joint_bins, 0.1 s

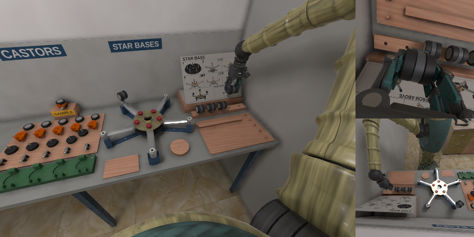R joints 151 40 -10 89 -35 -54 6, 708 -656 173, 5 -1 -100, 27 96 0, 44. Torso joints 576. Base. Head -24 42. Camera 127 -36 624, 68 -30 -66, -40 -91 0

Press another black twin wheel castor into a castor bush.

127 122 131 130 132 128 137 58 128 128 128 128 128 128
